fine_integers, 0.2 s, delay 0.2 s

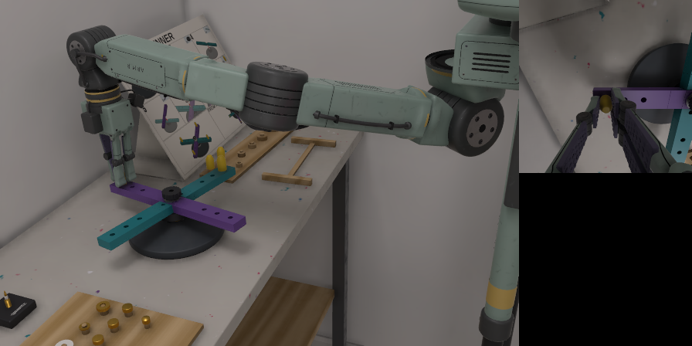R 801 262 86, -5 1 -100, -99 16 5, 16. Camera 37 1022 595, 45 -77 -45, -87 -49 -5
80128,26247,8645,20160,-23674,-642,1570

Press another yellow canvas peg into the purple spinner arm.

80062,26269,9197,20359,-23930,-87,3189
